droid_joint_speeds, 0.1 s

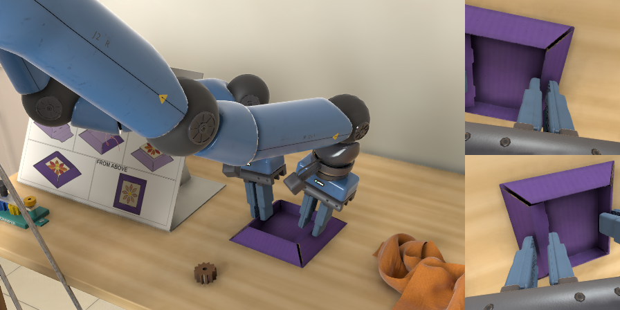R joints -21 34 43 16 -81 -16, 540 27 37, -15 23 -96, -54 79 28, 18. L joints -12 8 82 3 -87 47, 480 116 28, 4 -6 -100, -56 83 -7, 10. Torso joints 742. Base. Camera 131 -885 710, 26 84 -47, 94 -32 -7

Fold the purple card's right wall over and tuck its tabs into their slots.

[0.06, 0.09, -0.21, 0.00, 0.09, -0.09, 0.81, 0.00, 0.00, 0.00, 0.00, 0.00, 0.00, 0.92, 0.000, 0.000, 0.000, 0.00]
